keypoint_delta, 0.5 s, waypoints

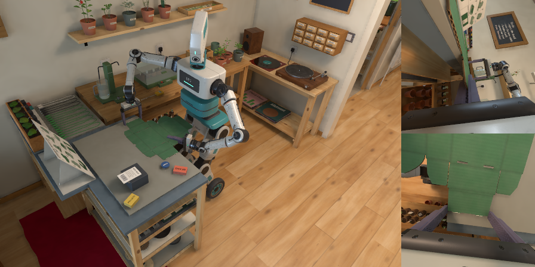R -445 1283 1693, 0 100 0, -75 0 -66, 123. L -162 1294 1523, -94 0 35, 1 -100 0, 3. Base. Camera 1307, 3 63 77, 100 -5 0

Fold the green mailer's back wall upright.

R507485483504499502496500496 L500491500498516499501507501 B500500500
